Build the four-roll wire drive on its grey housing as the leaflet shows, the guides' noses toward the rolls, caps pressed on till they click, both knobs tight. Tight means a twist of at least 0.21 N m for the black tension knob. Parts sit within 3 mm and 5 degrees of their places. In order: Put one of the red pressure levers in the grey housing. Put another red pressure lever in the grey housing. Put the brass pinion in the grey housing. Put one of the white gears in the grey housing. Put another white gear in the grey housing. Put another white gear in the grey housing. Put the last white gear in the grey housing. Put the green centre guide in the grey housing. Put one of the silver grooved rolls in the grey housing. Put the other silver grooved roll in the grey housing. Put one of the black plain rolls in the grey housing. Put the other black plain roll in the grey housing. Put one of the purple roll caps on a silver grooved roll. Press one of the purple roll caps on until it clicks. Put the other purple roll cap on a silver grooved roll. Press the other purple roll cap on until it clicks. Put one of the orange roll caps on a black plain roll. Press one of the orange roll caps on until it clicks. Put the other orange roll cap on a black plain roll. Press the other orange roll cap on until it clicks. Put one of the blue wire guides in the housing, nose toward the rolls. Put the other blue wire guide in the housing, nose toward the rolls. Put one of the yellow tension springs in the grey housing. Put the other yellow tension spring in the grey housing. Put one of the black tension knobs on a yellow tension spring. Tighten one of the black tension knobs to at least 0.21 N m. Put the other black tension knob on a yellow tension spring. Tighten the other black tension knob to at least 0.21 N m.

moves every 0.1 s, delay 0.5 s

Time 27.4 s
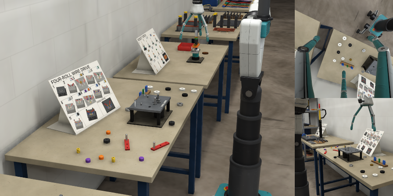C520 R570644899500600500463500407175t500404700i583548700m417548700e659567889

R501499498
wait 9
R500501499e500500499
R500508499e499497495
R500517498e498499492
R500525498e497505492
R500529498e497509493
R500527499e497510493
R501521499e498510493
R501512498e499506492
Re500501494
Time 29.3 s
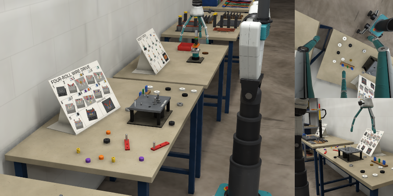C520 R570648899500600500463500407175t500404700i583548700m417548700e658565887

hold
hold
hold
hold
R503501499
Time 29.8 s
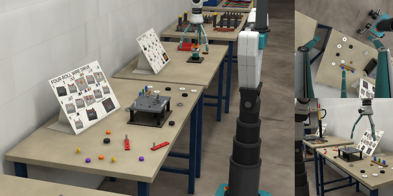C520 R570659899500600500463500407175t500404700i583548700m417548700e657568883

R516510501t500506500i495497500m505497500
R531520504t500512500i490494500m510494500
R542527506t500511500i490494500m510494500
R544529506t500511500i491495500m509495500
R539526505t500511500i490495500m510495500
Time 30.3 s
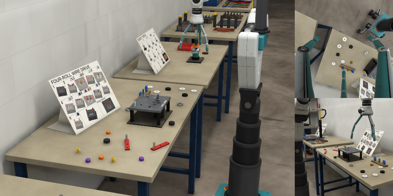C520 R570659899500600500463500407175t500404700i583548700m417548700e656567882

R533522503t500511500i491495500m509495500
R524515502t500511500i491495500m509494500
R517510501t500511500i491494500m509494500
R509505500t500511500i491494500m510495500
Rt500511500i490494500m510495500
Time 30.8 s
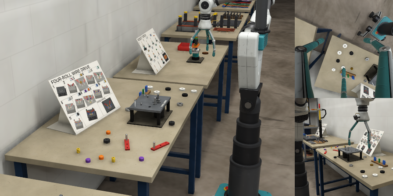C520 R585669901499600500463499407146t500421700i569540700m431540700e668574882

Rt500511500i490495500m510494500
Rt500511500i490495500m510494500
Rt500512500i490494500m510494500
Rt500512489i490494494m510494492
Rt500512477i490494483m510494482
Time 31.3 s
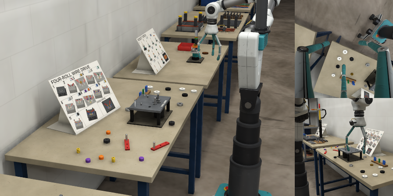C520 R594675903500600500463500407109t500440700i553530700m447531700e676575880

R500498498t500512471i490494472m510494471
R500497497t500509481i491495476m509495477
Rt500502499i497498499m503499499
Rt500509495i490494497m510494497
Rt500502497i498499495m502499496
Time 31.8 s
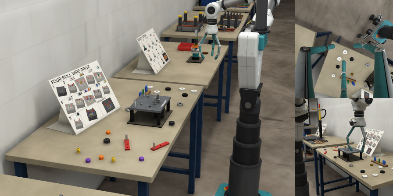C520 R594675903500600500463500407066t500461692i535520695m465520694e676575880

Rt500503498i495497495m505497495
Rt500499501i501501498m498501499
R501499499t500498500i503502499m497502499
Rt500497500m496502500e506515505
Re510527509
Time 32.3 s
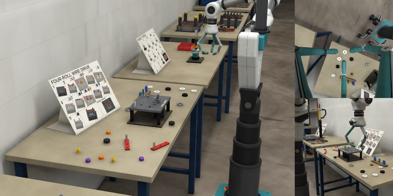C520 R594675902500600500463500407033t500477667i520511672m481511670e676575879

Re512537511
Re510538511
Re508537510
Re505534509
Re505531507
Re504529506
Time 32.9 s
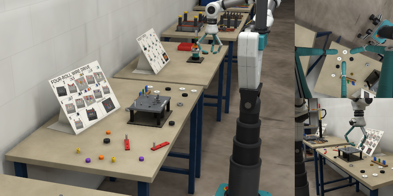C520 R594675902500600500463500407041t500473667i523514667m477513668e677579881

Re503526505
Re500524505
Re500521504
Re500519503
Re501517502
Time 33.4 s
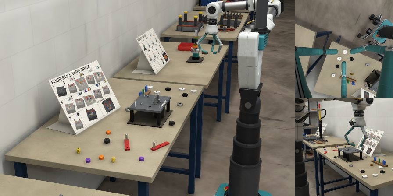C520 R594675903500600500463500407041t500473668i524514667m477513668e681594885

Re500516502
R500498498e499514502
Re501512501
Re500511501
Re501513501
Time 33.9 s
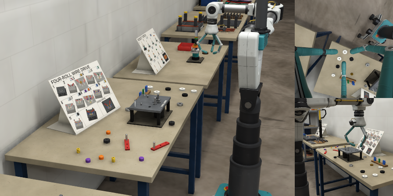C520 R594675903500600500463500407041t500473668i524514667m477513668e681605887

hold
Re500511501
Re500511501
Re500512501
hold
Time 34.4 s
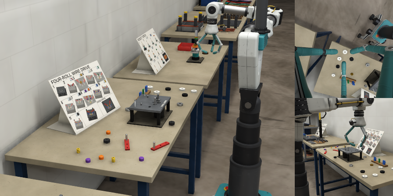C520 R594675902500600500463500407041t500473668i524514667m477513668e681611888

hold
hold
hold
hold
B500501502
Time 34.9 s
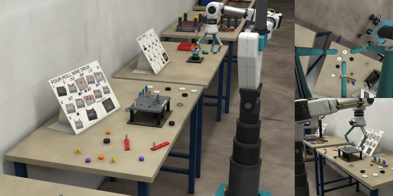C520 R594675902500600500463500407041t500473668i524514667m477513668e680616888

B503504511
B506510527
B509516544
B512521556
B514523561
B513522560
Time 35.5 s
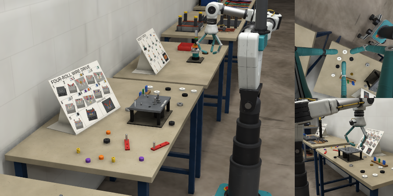C520 R593675902500600500463500407041t500473668i524514667m477513668e680617888

B511519553
B509514540
B505507522
hold
hold
